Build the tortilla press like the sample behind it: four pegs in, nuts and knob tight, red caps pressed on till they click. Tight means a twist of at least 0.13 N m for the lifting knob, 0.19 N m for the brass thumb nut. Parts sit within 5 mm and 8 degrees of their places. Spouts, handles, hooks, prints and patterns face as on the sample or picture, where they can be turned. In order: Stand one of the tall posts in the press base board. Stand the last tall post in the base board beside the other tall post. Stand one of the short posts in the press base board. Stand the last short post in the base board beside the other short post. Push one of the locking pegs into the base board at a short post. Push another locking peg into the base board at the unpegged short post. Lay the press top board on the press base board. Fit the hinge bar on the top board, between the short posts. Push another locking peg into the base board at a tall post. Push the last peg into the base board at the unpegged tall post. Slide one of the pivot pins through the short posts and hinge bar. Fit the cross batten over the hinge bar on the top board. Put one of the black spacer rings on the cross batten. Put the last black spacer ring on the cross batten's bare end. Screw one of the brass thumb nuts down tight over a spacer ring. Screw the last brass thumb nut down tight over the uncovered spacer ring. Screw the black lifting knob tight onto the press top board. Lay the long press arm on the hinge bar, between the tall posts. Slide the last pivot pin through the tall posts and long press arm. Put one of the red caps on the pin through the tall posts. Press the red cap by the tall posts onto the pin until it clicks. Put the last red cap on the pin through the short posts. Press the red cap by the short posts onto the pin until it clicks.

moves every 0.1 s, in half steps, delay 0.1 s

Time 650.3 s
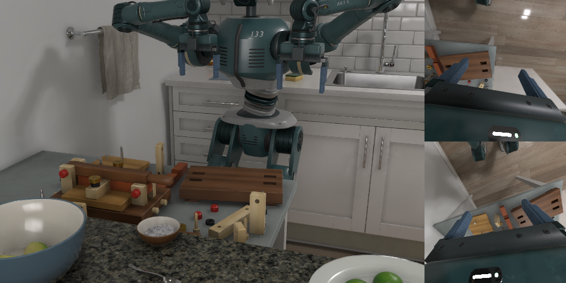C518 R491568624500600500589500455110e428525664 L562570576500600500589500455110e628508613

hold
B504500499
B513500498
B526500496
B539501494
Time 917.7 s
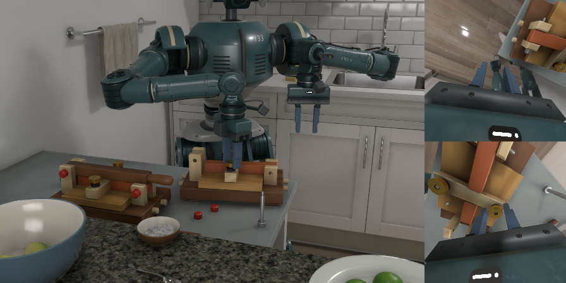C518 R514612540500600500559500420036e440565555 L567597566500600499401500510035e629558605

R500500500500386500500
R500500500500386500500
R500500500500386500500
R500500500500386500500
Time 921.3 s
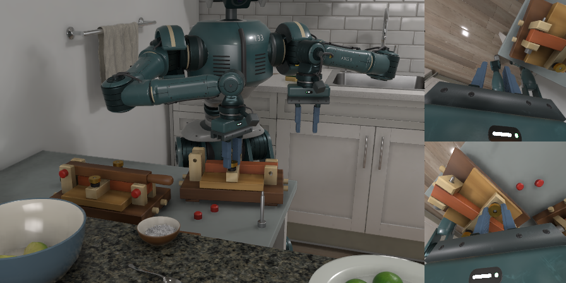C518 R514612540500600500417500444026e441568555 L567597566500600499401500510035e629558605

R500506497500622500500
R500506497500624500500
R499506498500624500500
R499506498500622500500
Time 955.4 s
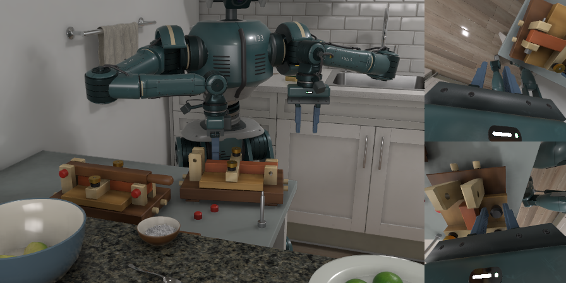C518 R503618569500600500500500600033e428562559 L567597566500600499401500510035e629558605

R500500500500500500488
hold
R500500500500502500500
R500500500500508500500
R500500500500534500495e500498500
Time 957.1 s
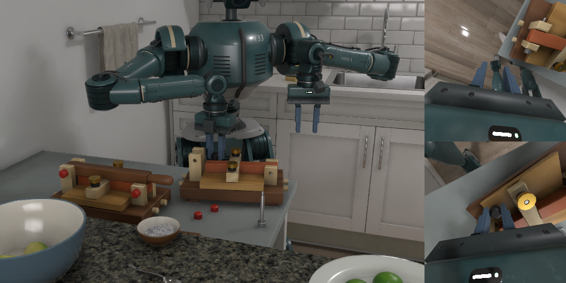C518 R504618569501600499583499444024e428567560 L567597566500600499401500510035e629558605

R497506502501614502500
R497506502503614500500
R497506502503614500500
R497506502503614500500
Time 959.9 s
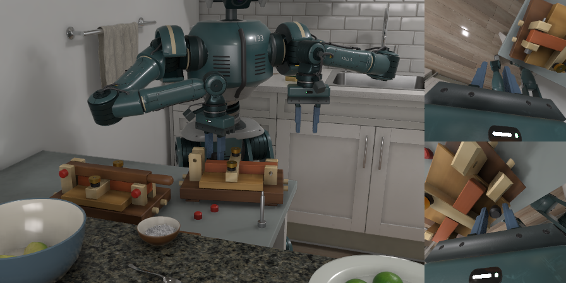C518 R503618569500600500421500561033e429578563 L567597566500600499401500510035e629558605

R501500502500386500500
R500500500500386500500
R502500499499386498500
R500500500499386498500e496480495
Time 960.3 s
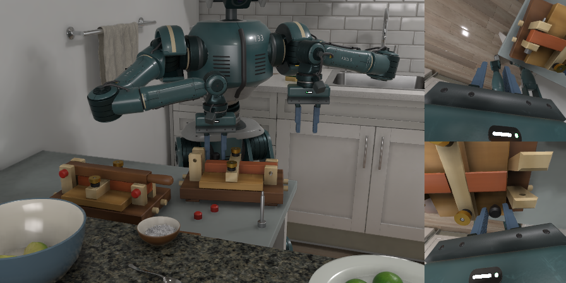C518 R503618569500600500404500473033e429575562 L567597566500600499401500510035e629558605

R500500500500386500500
R500500500500386500500
R500500500502386499500
R498500501500386500500
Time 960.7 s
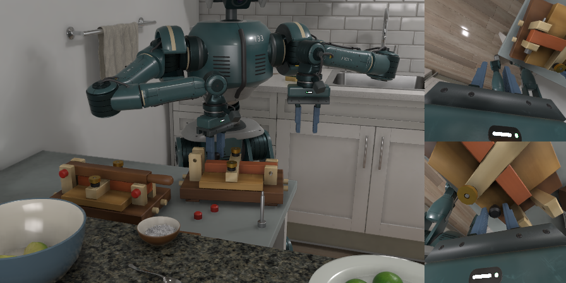C518 R503618569500600500446500416033e429572561 L567597566500600499401500510035e629558605

R500500500500386500500
R500500500500386500500
R500500500500386500500
R500500500500386500500
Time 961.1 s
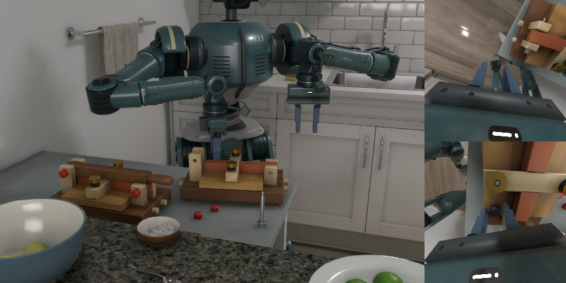C518 R503618569500600500525500403033e429570561 L567597566500600499401500510035e629558605

R500500500502386499500e498482497
R500500500502386499500
R502500499499386498500
R500500500499386498500
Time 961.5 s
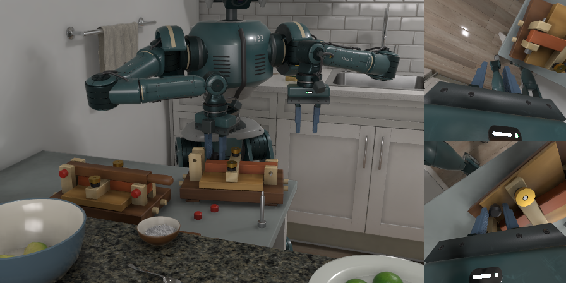C518 R503618569500600500588500453033e428567560 L567597566500600499401500510035e629558605

R500500500500386500500
R500500500500386500500
R500500500500386500500
R500500500500386500500
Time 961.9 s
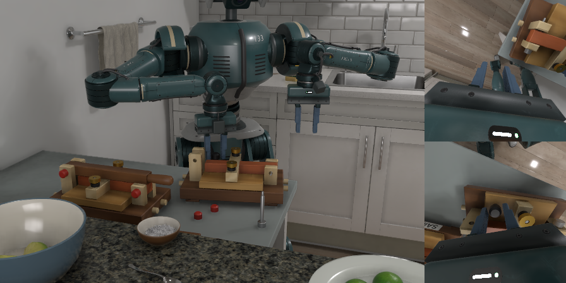C518 R503618569500600500590500543033e428565560 L567597566500600499401500510035e629558605

R500500500500386500500
R500500500500386500500e500486497
R500500500500390500500
R500500500500408500500
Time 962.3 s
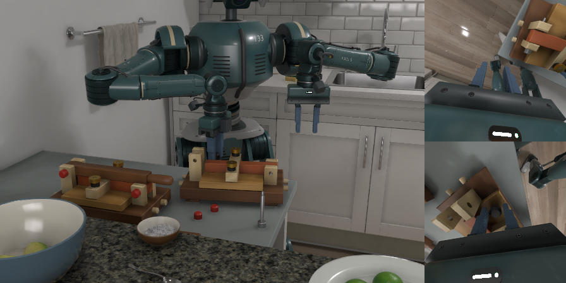C518 R503618569500600500539500592033e429563559 L567597566500600499401500510035e629558605

R500500500500432500500
R500500500500464500500
hold
hold
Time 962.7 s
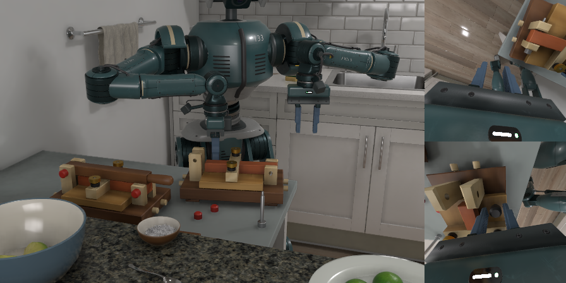C518 R503618569500600500499500600033e429562559 L567597566500600499401500510035e629558605

R500500500500500500495
hold
R500500500500502500500
R500500500500508500495
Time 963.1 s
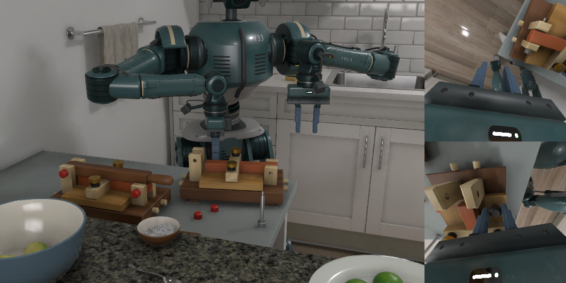C518 R503618569500600500499500600028e429562559 L567597566500600499401500510035e629558605

R500500500500536500500
R500502500500568500495
R500502500500594500500
R500504500500608500500
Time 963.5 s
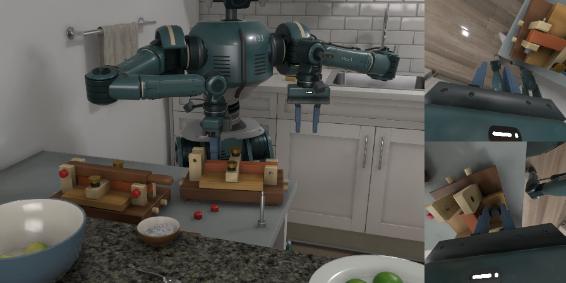C518 R503618569500600500542500591024e429564559 L567597566500600499401500510035e629558605

R500504500500614500500e498506501
R499504498500616500500
R499504498500616500500
R499504498500616500500
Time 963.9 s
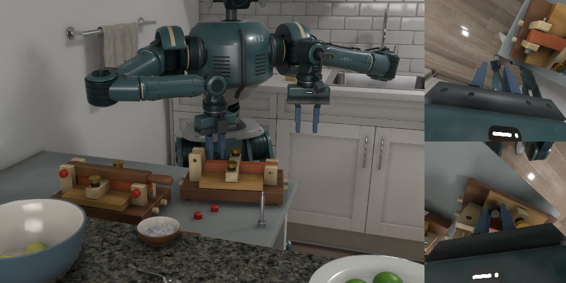C518 R503618569501600500595500531024e428565560 L567597566500600499401500510035e629558605

R499504498501616502500
R499504498501618502500
R500506500501618502500
R500506500501616502500
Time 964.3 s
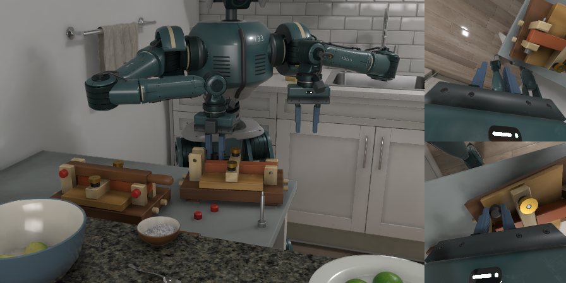C518 R503618569501600500591499458024e428567560 L567597566500600499401500510035e629558605

R500506500501616502500e501508502
R500506500501616502500
R500506500501616502500
R500506500501616502500
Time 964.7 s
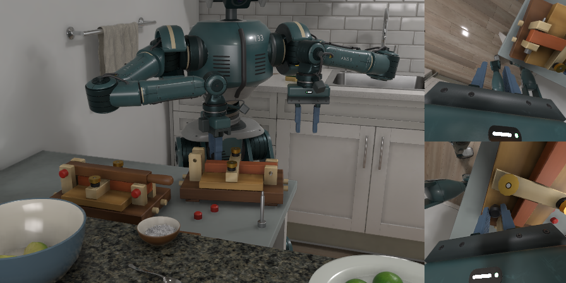C518 R503618569500600499530499404024e428569561 L566597566500600499401500510035e629558605

R500506500501616502500
R500506500503616500500
R500508500503616500500
R500508500503618500500e500510503
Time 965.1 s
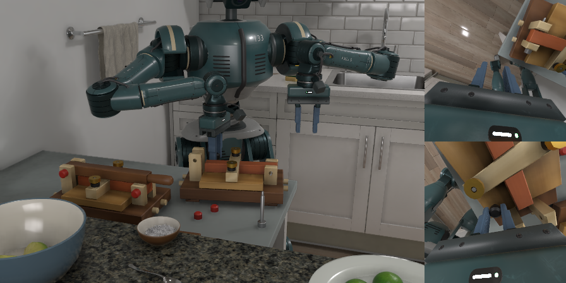C518 R503618569500600499449500414024e429572561 L567597566500600499401500510035e629558605

R500508500503618500500
R500508500503616500500
R500508500500616500500
R500508500500616500500
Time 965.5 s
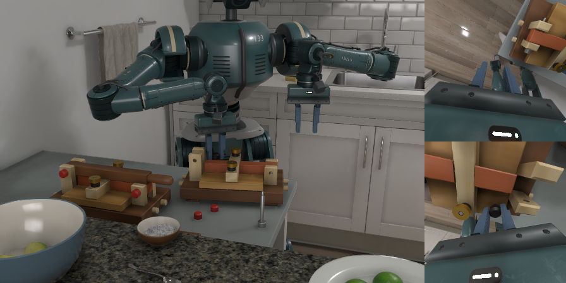C518 R503618569500600500402500482024e429574562 L567597566500600499401500510035e629558605

R500508500502616499500
R500508500502612499500
R500508500500594500500
R500508500500568500500
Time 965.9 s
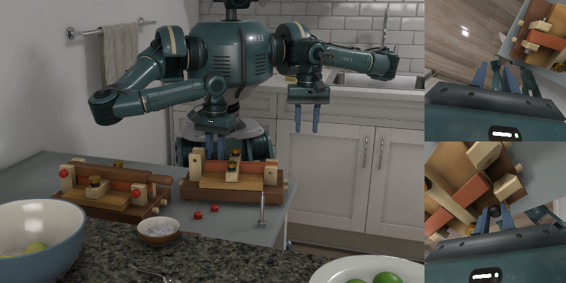C518 R503618569500600500419500559024e429578563 L567597566500600499401500510035e629558605

R500508500502538499500
hold
hold
hold
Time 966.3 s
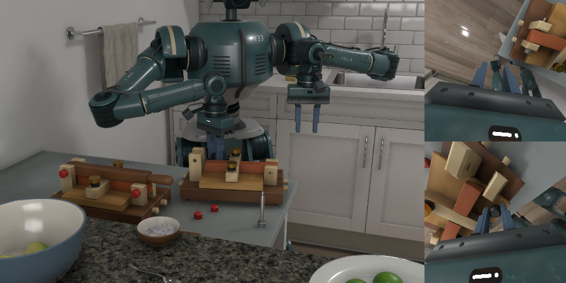C518 R503618569500600500435500576024e430580563 L567597566500600499401500510035e629558605

R500504500500498500510
R500502500500494500509
R500500500500464500500
R500500500500430500500
R500500500500404500500
